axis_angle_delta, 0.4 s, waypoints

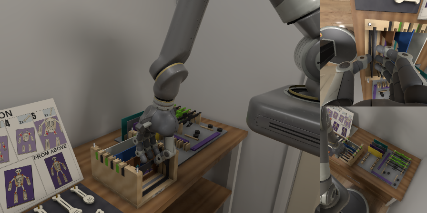R 374 283 134, 15 2 -99, 98 14 15, 8, tips 0 -17 175, 30 15 178, 0 15 178, -30 15 178. Base. Camera -159 740 559, 70 -62 -35, -65 -76 4

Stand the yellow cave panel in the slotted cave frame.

position: 3.6 -2.9 4.1; rotation: 0.53 0.22 0.82 0.1; gripper: 0.8; thumb: 0.0 0.0 0.0; index: 0.0 0.0 0.0; middle: 0.0 -0.1 0.0; ring: 0.0 -0.1 0.0
base: 0.0 0.0 0.0
